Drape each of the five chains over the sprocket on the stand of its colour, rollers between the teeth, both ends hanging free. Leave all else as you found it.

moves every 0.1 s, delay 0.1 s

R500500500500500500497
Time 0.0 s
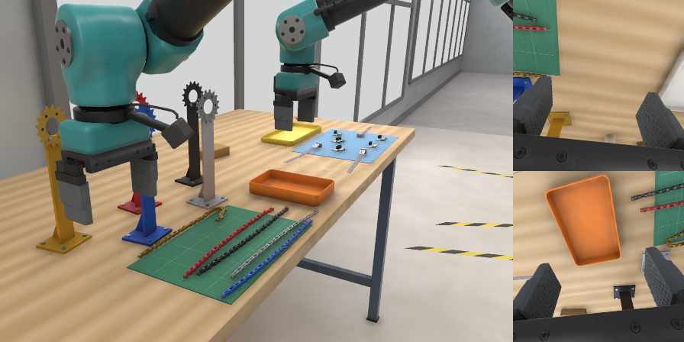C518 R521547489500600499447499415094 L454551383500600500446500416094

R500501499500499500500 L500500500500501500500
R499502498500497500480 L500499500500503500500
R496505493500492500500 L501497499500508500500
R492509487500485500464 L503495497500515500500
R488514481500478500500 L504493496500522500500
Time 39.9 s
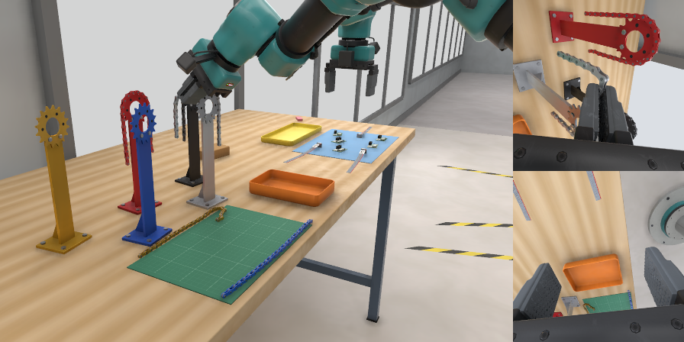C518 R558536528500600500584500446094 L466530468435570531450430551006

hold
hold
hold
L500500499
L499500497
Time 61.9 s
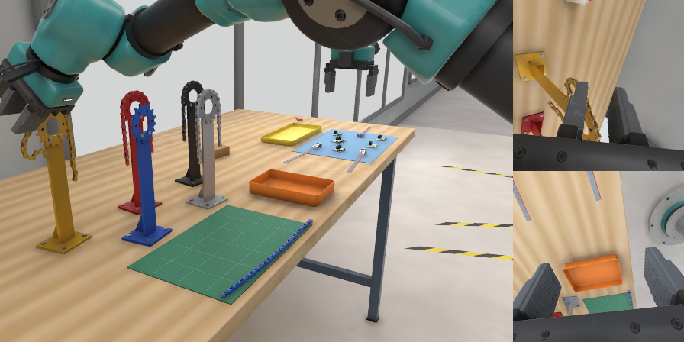C518 R558536529500600500584500446094 L410530415436574522433432530026

L520511497501500496500
L532517497500500498500
L544523497499501496500
L552528497497502494500
L558531497495503490500
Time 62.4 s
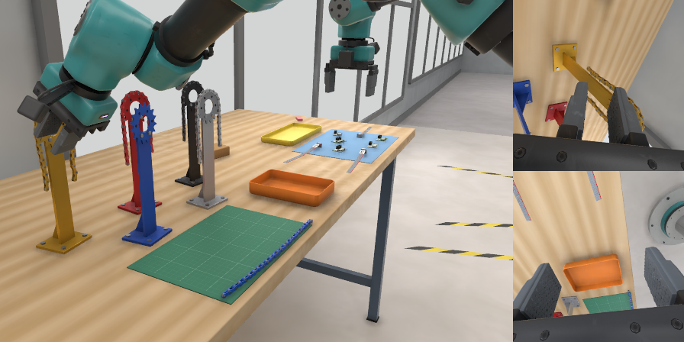C518 R558536529500600500584500446094 L427539413443579523427438530026

L559532497494504487500
L560532496492505485500
L560532496492505484500
L560532496492505483500
L560531496491505483500
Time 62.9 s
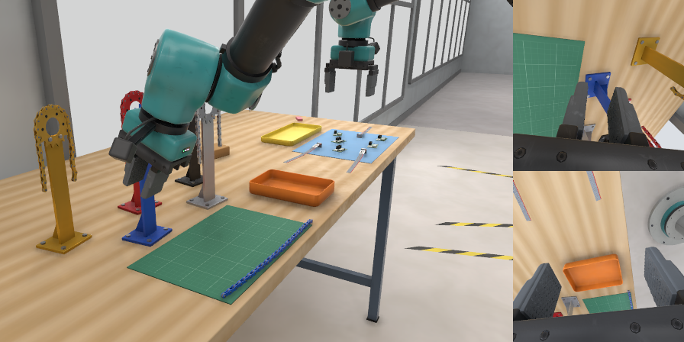C518 R558536529500600500584500446094 L459557411466593516418462542026

L559531496491505483500
L559531496492505484500
L556530494493505486500
L550527493494504488500
L538521493495502491500
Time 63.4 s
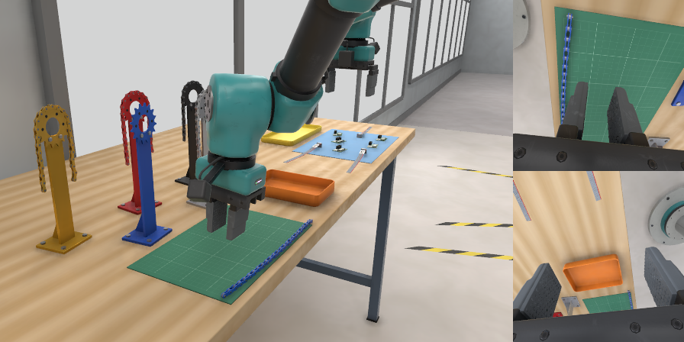C518 R558536529500600500584500446094 L491573407493600503416493553026

L525514494497501495500
L512507496
L504503499
hold
hold
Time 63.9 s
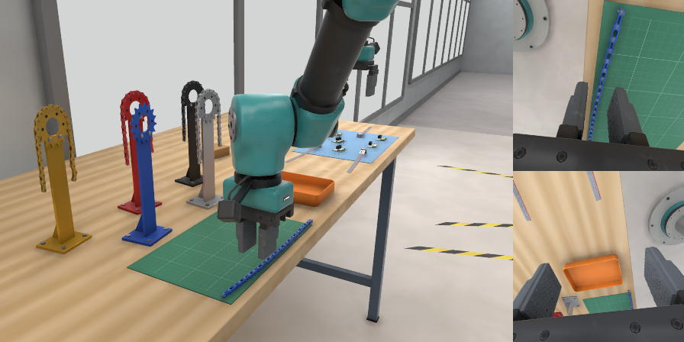C518 R558536529500600500584500446094 L500579405500600500416500555026

hold
L500500500
L500502500
L499508500
L497513501
L497516501500501500500
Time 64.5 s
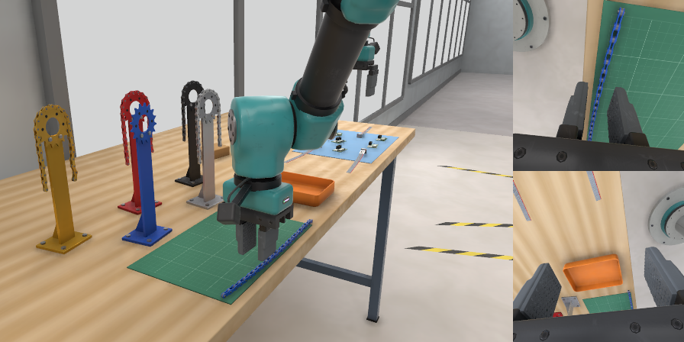C518 R558536529500600500584500446094 L500580405500600500416500555026

L498517501
L499516501
L500512500
L500508500
L500505500
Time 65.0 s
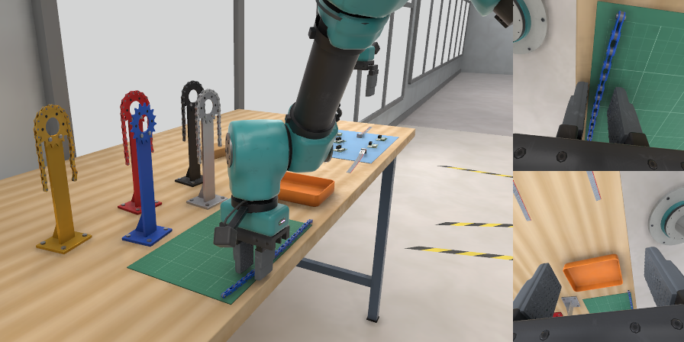C518 R558536529500600500584500446094 L499588406500600500417500555026

hold
L500502500500500500475
hold
hold
hold
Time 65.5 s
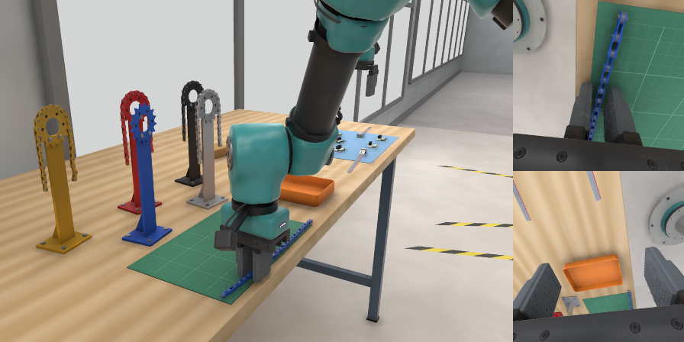C518 R558536529500600500584500446094 L499589406500600500417500556013

hold
hold
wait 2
L500493500
L500481500
L500465500
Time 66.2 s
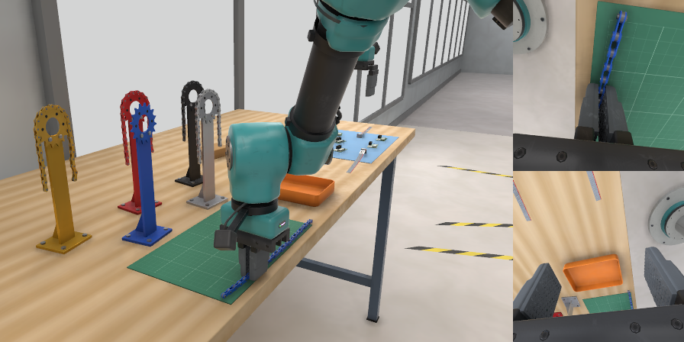C518 R558536529500600500584500446094 L499588406500600500417500556006

L500453500499500501500
L500446500499500503500
L500447500499500504500
L499447500498500505500
L500447501497500507500
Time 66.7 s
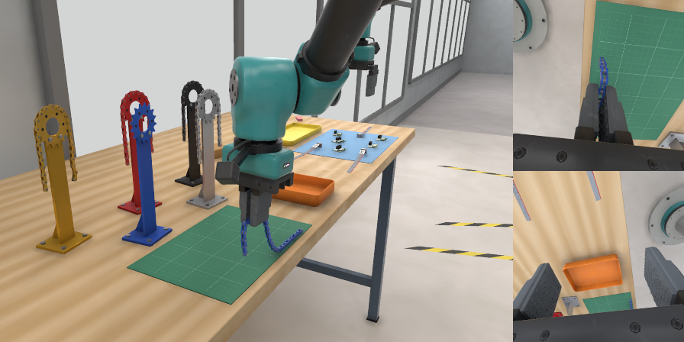C518 R558536529500600500584500446094 L499563406495600499417497555006

L500453500497500508500
L500458500498500507500
L500467500498500507500
L500474500497500508500
L500478501497500508500
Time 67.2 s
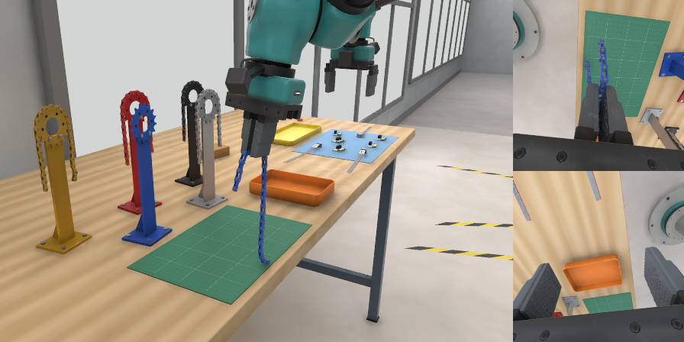C518 R558536529500600500584500446094 L499539406482598495418488556006

L500483501498501507500
L499484501498501508500
L498483502498500508500
L497482503498500507500
L495481505498500507500
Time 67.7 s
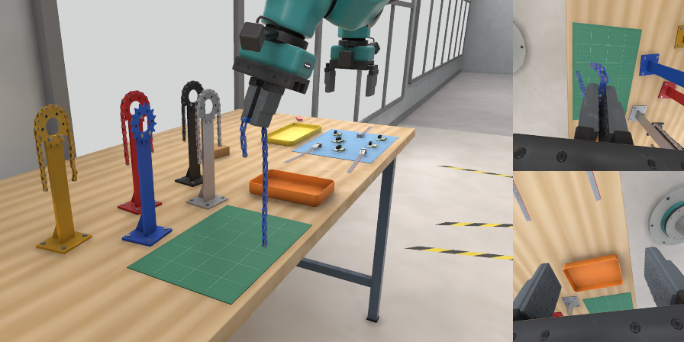C518 R558536529500600500584500446094 L499528406467594491421478557006

L491481508498500508500
L487481511497500508500
L483481515497500508500
L480481519498500508500
L476483521498500508500
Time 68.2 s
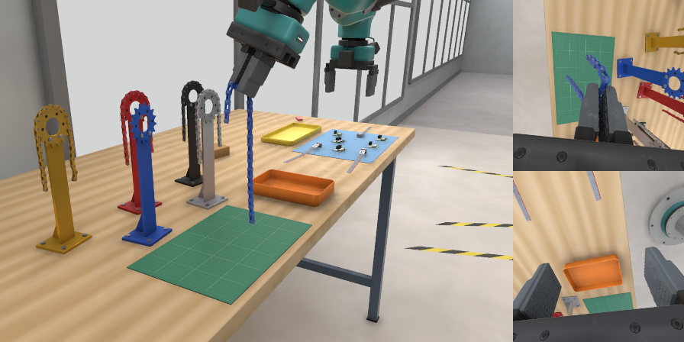C518 R558536529500600500584500446094 L493517411454588486425470558006

L472484524498501508500
L469487527497501508500
L468489529497500508500
L468492529498500508500
L467494529498500509500
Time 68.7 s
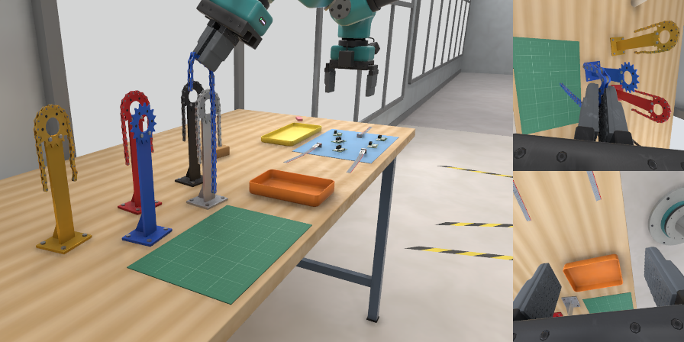C518 R558536529500600500584500446094 L477509425442580483430462560006

L470497527498501508500
L471500526498501508500
L474500523498501507500
L478500520499500506500
L482499516499500504500
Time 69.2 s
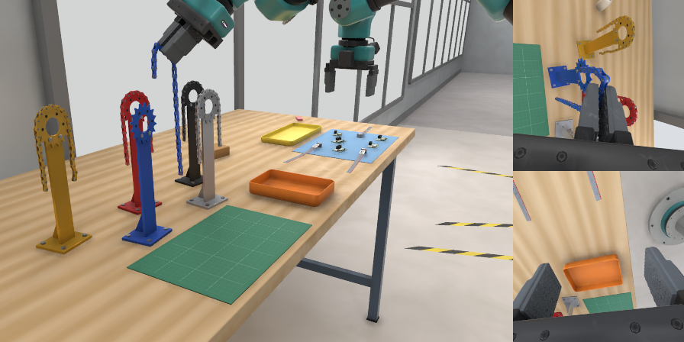C518 R558536529500600500584500446094 L461507440432570480436455562006

L485500513499500503500
L490500509
L494501506
L496500503
L497500502
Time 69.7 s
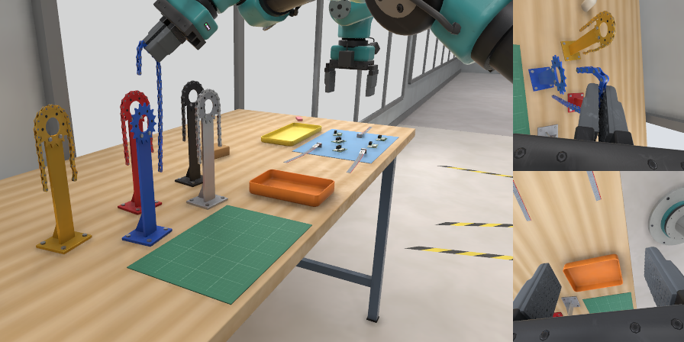C518 R558536529500600500584500446094 L454507446429567479438453562006

hold
hold
L500500500
hold
hold
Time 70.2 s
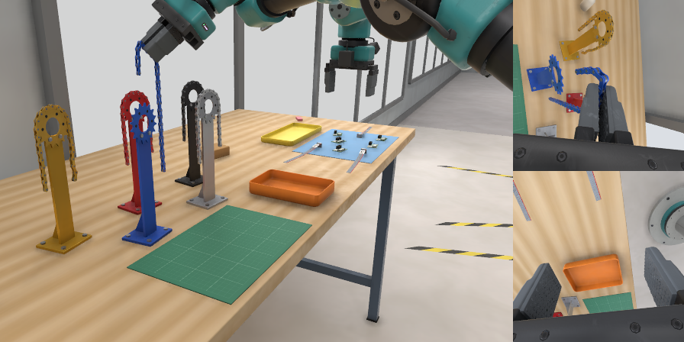C518 R558536529500600500584500446094 L453507447429567479438453563006

L500500499500501500500
L500499497
L500499496
L500500496
L500500496
